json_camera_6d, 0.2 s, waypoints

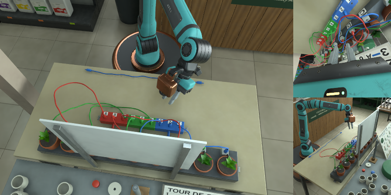R 87 5 892, -37 74 56, 69 62 -37, 25. Camera 1023, -2 -48 -87
{"arm": {"position": [0.087, 0.005, 0.892], "rotation": [0.626, -0.246, 0.740, 0.688, 0.622, -0.375], "gripper": 0.025}}

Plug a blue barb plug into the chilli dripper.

{"arm": {"position": [0.111, -0.046, 0.938], "rotation": [0.853, -0.286, 0.437, 0.480, 0.759, -0.440], "gripper": 0.025}}
